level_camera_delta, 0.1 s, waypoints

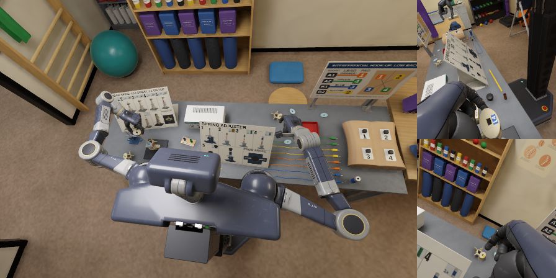R 228 959 460, -24 95 19, 11 -17 98, 30, tips 15 16 125, 15 78 125, 6 43 74, -10 40 66, -22 39 59. L -540 1003 503, -4 93 -37, -99 0 12, 29, tips 14 -16 124, 14 -75 125, 6 -45 63, -10 -43 55, -22 -42 51. Base. Camera 1305, -12 91 40, 99 14 0

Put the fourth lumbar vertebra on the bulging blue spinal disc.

R500500501500500500499t500499500i500500500m500501500r500500500l500500500 L500504496500500500485t502482497i503518496m500500500r500500500l500500500 B500500500
